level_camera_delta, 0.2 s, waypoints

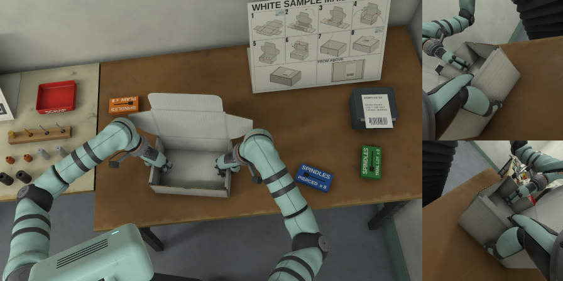R -49 1165 448, 7 100 0, -99 7 14, 6, tips 14 32 102, 23 50 104, 4 51 104. L -268 1175 471, -8 100 3, -96 -8 28, 2, tips 16 -32 104, 18 -48 104, 3 -46 101. Base. Camera 1189, -8 90 43, 100 9 0

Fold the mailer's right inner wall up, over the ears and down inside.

R500502499500500500494t503526487i494482491m500490495 L499512500499500499498t502467480i499519490m500504498 B500500500
